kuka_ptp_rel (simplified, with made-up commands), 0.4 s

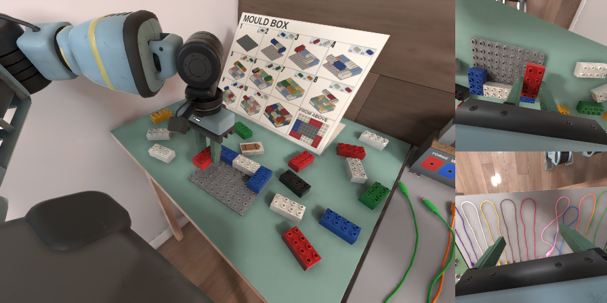R joints 147 80 -85 120 -71 112 -136, 379 -400 156, 0 -1 -100, 0 100 -1, 110. L joints 145 57 -105 118 103 -88 55, 451 267 57, -1 0 -100, 8 100 0, 31. Torso joints 319. Base. Head 35 44. Camera 209 47 374, 59 41 -69, 57 -82 0

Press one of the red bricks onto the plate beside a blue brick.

R: PTP_REL {A1 0.03, A2 -0.02, A3 0.02, A4 0.02, A5 0.04, A6 0.03, A7 0.05}
L: PTP_REL {A1 -2.42, A2 0.85, A3 -0.90, A4 0.50, A5 -3.04, A6 2.04, A7 1.00}
L: GRIP(0.3)
